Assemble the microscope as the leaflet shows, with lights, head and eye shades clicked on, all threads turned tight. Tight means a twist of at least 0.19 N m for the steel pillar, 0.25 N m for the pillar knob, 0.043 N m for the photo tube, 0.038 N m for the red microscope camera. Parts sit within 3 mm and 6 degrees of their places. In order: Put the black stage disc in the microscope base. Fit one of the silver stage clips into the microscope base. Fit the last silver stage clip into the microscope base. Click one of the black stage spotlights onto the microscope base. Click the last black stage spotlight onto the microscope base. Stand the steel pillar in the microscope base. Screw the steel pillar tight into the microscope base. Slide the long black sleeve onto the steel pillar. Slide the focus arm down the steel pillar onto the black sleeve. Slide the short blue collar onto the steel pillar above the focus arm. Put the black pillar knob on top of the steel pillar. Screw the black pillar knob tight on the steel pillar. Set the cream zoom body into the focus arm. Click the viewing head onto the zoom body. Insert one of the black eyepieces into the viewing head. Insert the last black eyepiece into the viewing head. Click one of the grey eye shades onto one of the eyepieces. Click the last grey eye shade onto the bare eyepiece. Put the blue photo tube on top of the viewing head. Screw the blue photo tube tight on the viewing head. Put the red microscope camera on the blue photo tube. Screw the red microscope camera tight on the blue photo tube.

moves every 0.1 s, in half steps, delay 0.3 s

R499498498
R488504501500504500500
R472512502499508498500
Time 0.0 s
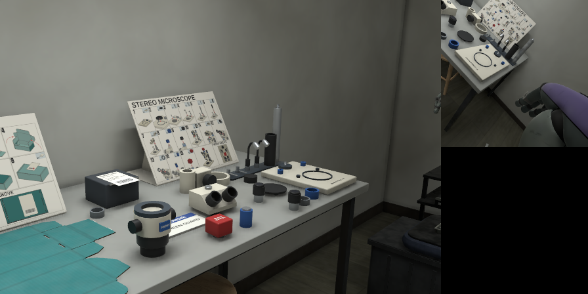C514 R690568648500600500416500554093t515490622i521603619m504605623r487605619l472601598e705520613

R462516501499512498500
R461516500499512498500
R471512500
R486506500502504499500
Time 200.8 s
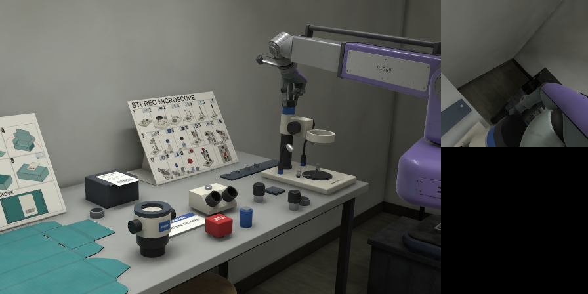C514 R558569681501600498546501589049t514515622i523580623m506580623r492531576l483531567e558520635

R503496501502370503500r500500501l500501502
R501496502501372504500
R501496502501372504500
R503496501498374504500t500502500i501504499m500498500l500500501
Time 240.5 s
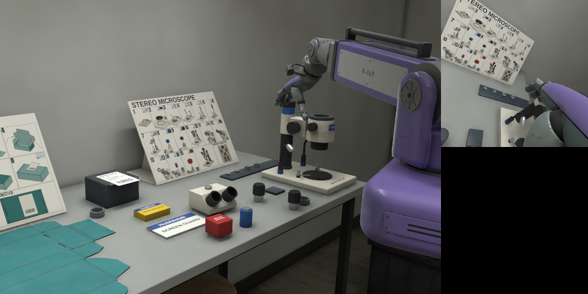C514 R548568609497600504465495594093t515463605i521631599m504632603r488632600l468624577e572521560

hold
hold
hold
hold
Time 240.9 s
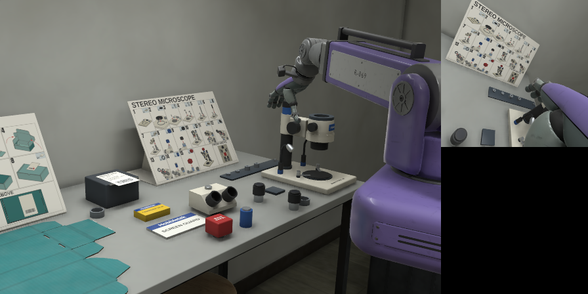C514 R543568601497600504465495594093t515463605i521631599m504632603r488632600l468624577e565521551

R485510496500508500500t500502501i500496503m500497503r500497503l501498503
R466524492500520500500t500506504i500493507m500493506r500494506l502495507
R442540486499534498500t500509506i500490508m500491508r500491508l502493509
R426550483499544498500t500509508i500489508m500490508r500489509l502492509
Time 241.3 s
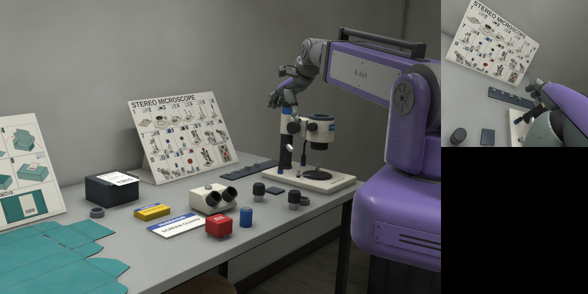C514 R543568601497600504466495594093t515463605i521631599m504632603r488632600l468624577e565521551

R412562480497552499500t500509507i500494505m500495504r500494505l501496505
R404568480497558499500t500502503i500496503m500495504r500495504l501496504
R403572482498562501500t500503502i500498502
R404572480500562500500
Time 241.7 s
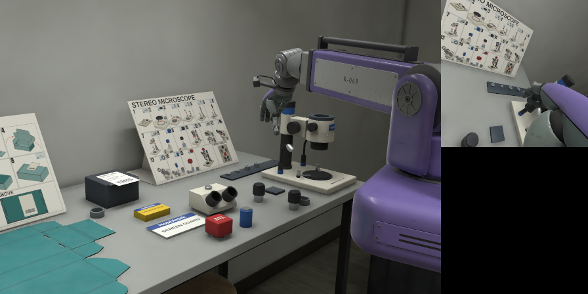C514 R531577599499600504490496599093t515473613i521619609m504621612r488621610l471615587e552527547

R408572483498562501500
R411570483497562499500t500504502i500496502m500497501
R421566486497556499500t500499499i500499500m500499500
R429558488498550501500t500500499
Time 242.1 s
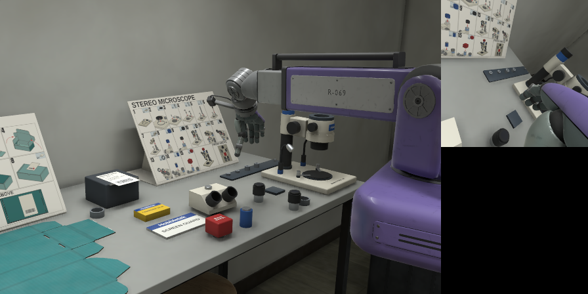C514 R512592595500600503532497595093t515477616i521616611m504618615r488618612l471613590e526538546

R444552489497542502500i500502499m500501500
R458544492497532502500
R477538494498518501500
R492528498
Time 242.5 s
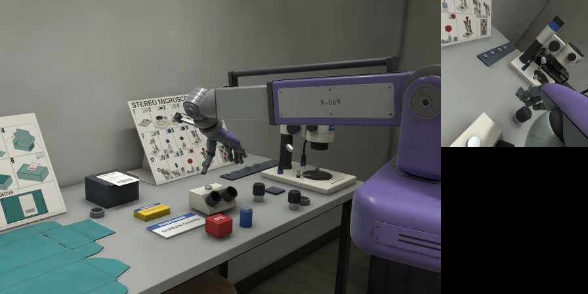C514 R496605592501600502565498576093t515478616i521615612m504616616r488618612l471613590e501550550

R500516500
hold
hold
hold
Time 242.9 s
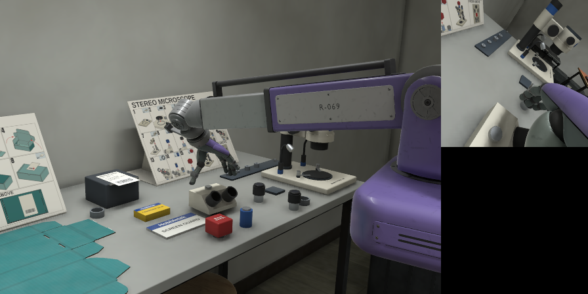C514 R492612591500600501573499568093t515478616i521616611m504617616r488618612l471613590e492557552

R504514499498502501500
R506532498
R506544498
R504542499
R503540501
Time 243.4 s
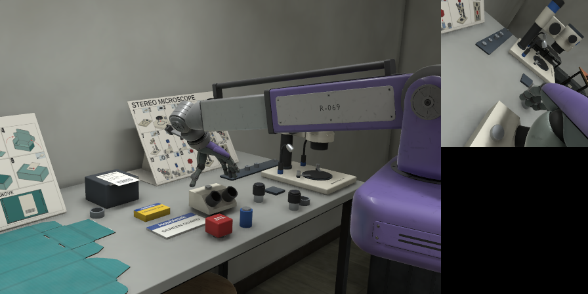C514 R492614591500600500573500568093t515478616i521616611m504617616r488618612l471613590e492558552

R500530500t500502501i500498501m500498501r500497502l500498501
R502518499t500505502i500495503m500495503r500493504l500496504
R502508499m500495503l500495504
Rt500503502i500496503m500495503r500494503l500495504
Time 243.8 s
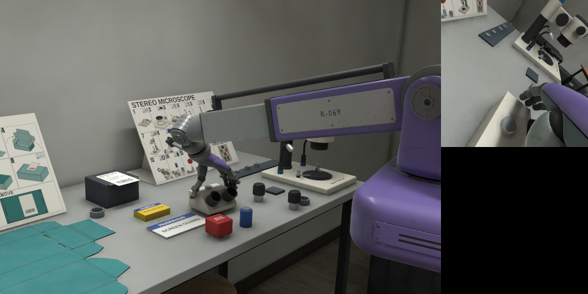C514 R492623591500600500574500568093t515478616i521616611m504617616r488618612l471612590e492565553

Ri500502499m500496503r500496503l500495503
Rt500501501m500496503r500496502l500495503
Rt500502501i500501499m500495503r500495502l500496503
Rt500504502m500494502r500499500l500497503
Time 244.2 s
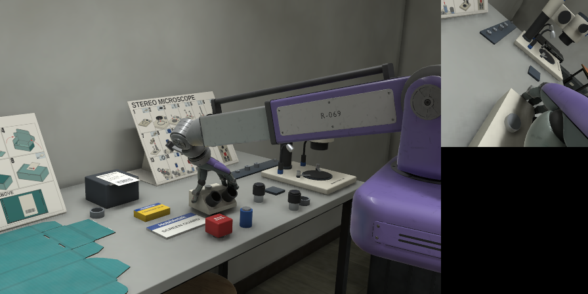C514 R492625591500600500574500568093t515483618i521612614m504611620r488610617l471606595e492568553

Rt500504502m500499500
Rt501500499m500499500l500501500
Rt501510502i500495502m500495501r500498501l501500500
Rt501520504i499490504m500491502r500496501l500499501
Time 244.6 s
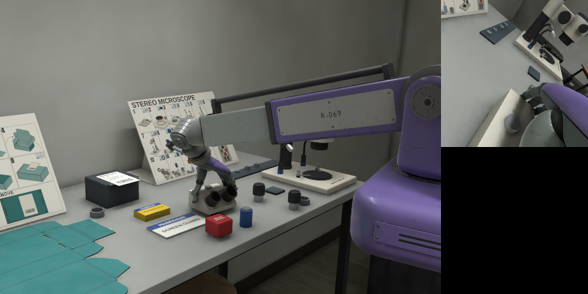C514 R493625591500600500574500568093t514485620i521614613m504607622r488608618l471602598e492568553

Rt500527504i499488504m500489502r500495502l500498501
hold
Rt500527503m501488502
Rt500526503i500491503r501495502l500501500
R503490501
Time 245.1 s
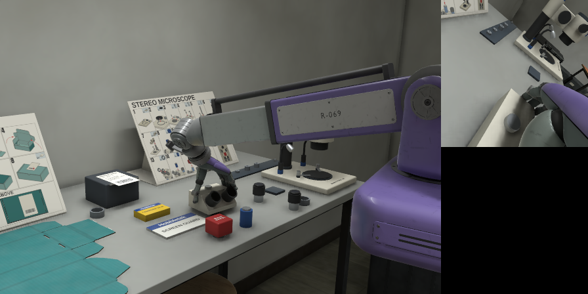C514 R492625591500600500573500568093t515488620i521609615m504606622r487608618l472601598e492568553

R508470504r501494502
R523446516
R543426531t497525502r501494502l500499501
R566414547
R582410560500498500500t495525502i500490503
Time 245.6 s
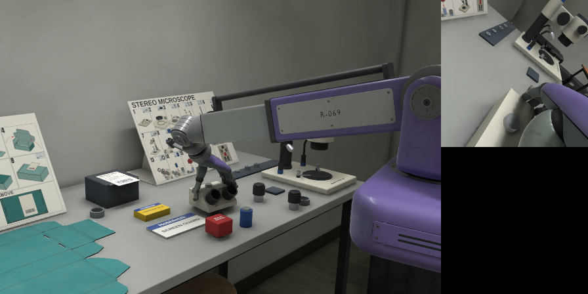C514 R493622592500600500573501568093t517488621i521610615m504606622r487607618l472602598e493566553

R591412566500496500500
R593414570
R594414571502498499500
R592414571502498499500
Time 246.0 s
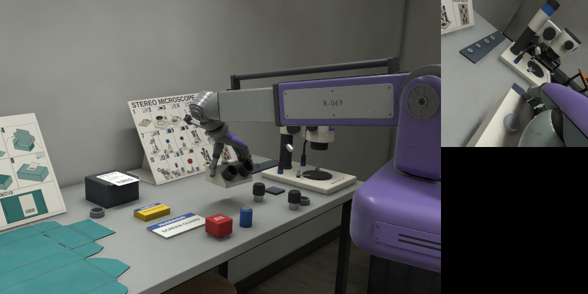C514 R506605602499600499573501568093t516488621i521610615m504607622r487608618l472601598e503553560

R592414571502496499500
R590414572t495525501i501491503m500487502r501493502l500499501
R591414573501496502500
R591416573
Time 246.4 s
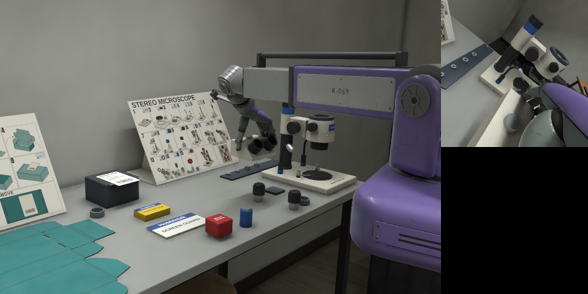C514 R525589616500600499572501570093t516488621i521610614m504607622r488608618l472601598e519539571

R597422575502496499500t494524501r501494502
R601428577
R604438579502498499500
R606450578
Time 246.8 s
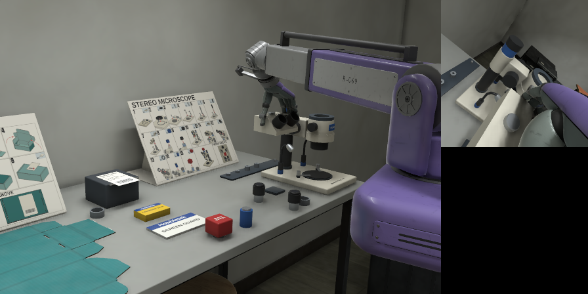C514 R543573631499600499570502572093t516489621i522610614m504607622r488608618l472601599e535525584

R604460574502498499500
R598470569502498499500
R584480559
R571488548
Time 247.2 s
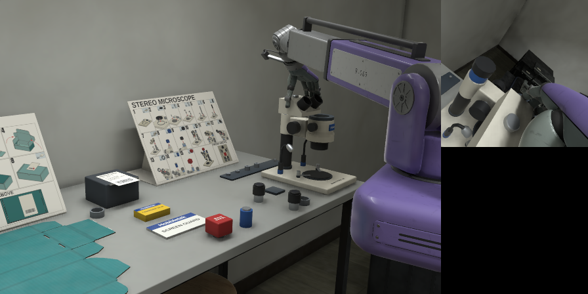C514 R564562647499600499569501573093t515489621i522610614m504607622r488608618l472601598e552515599

R549498532
R523512513502498499500
R504516499t494523501m501486502r501492502l500498501
R499508496
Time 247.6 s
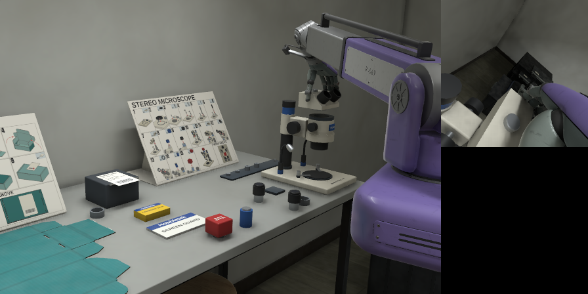C514 R580560659499600499568501573093t515489621i522610614m504607622r488608618l472601598e567512611

hold
Rr501495502l501500500
hold
hold
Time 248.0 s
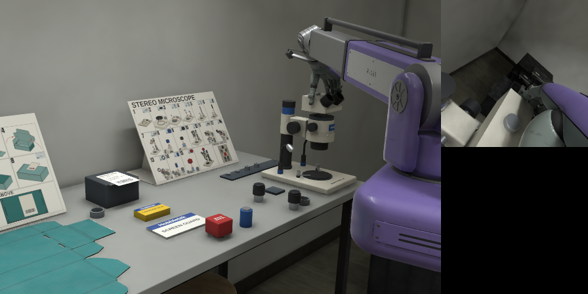C514 R582563660499600500567501574093t515489621i522610614m504607622r488607618l472601599e570515612

Rt495522501r501492503l499497502
R499494496
R498492494
Rr501491503
hold
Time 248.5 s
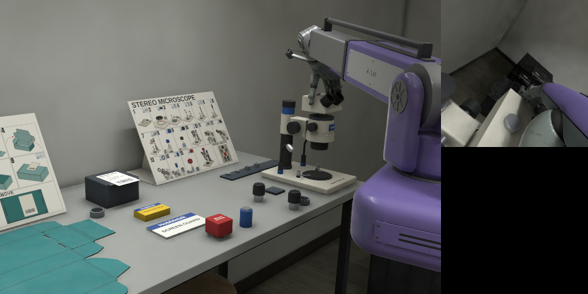C514 R582563660500600500567501574093t514489621i522610614m505607622r488608618l473602598e570515612

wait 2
R501498497498502501500
R501504497
R499506496497502499500t496521501i499491503m500485502r501490503
R499506496
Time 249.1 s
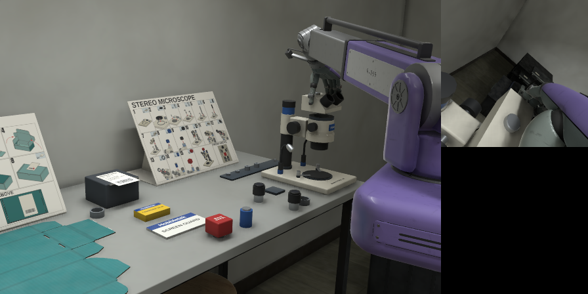C514 R581563660500600500567501574093t514489621i522610614m505607622r488608618l472601599e569514612

R499506496
R501506497
R501506497
R501504497
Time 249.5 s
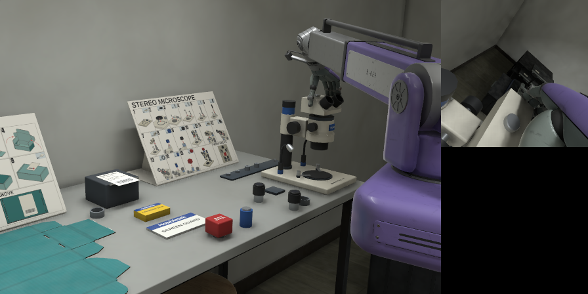C514 R581565660499600498568502573093t515489621i521610614m504607622r488607618l472601599e569516613

R501504497
R501502497
R501504497
R499506498
